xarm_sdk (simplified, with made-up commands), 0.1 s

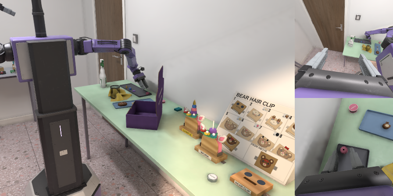R 48 -736 61, -57 -24 -79, -37 93 -1, 36. L 438 111 638, 17 -87 -47, -98 -12 -15, 94. Base. Camera -1555 248 647, 80 -50 -34, -53 -85 0
right.set_servo_cartesian([48.3, -735.7, 61.3, -179.4, -37.8, -158.3])
right.set_gripper_position(328)
left.set_servo_cartesian([437.6, 110.9, 637.7, -162.4, -60.6, -98.6])
left.set_gripper_position(850)
base.move(0.0, 0.0, 0.0)

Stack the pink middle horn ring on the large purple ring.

right.set_servo_cartesian([47.7, -737.6, 59.1, -179.5, -37.8, -162.7])
left.set_servo_cartesian([437.7, 111.1, 637.6, -162.5, -60.6, -98.5])
base.move(-0.1, 0.0, 0.0)
